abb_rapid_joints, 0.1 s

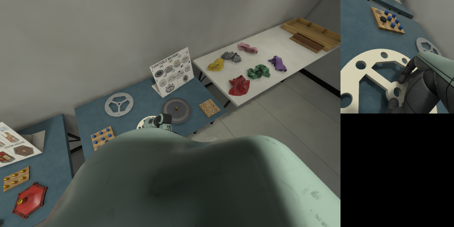R joints 26 -11 114 32 -91 -67, 417 -42 829, -3 -3 -100, 71 70 -5, 24, tips 23 25 130, 23 82 131, 8 54 77, -14 52 68. Torso joints 717. Base. Camera 87 -30 1678, 41 -22 -89, -47 -88 0
MoveAbsJ [26.4,-10.7,113.7,32.2,-90.5,-67.3], vmax, fine, tool0;
g_MoveTo 23.9;
Set_thumb [23.3,25.2,130.5];
Set_index [22.6,82.3,131.0];
Set_middle [8.2,54.1,76.8];
Set_ring [-14.2,51.8,68.1];
Set_torso [717.3];
Set_base [0.0,0.0,0.0];

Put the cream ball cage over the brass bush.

MoveAbsJ [28.8,-10.9,114.7,30.7,-87.6,-62.1], vmax, fine, tool0;
g_MoveTo 8.6;
Set_thumb [21.2,37.2,125.5];
Set_index [25.2,66.9,124.1];
Set_middle [8.2,54.1,75.8];
Set_ring [-14.2,51.8,67.1];
Set_base [-0.1,0.0,0.0];
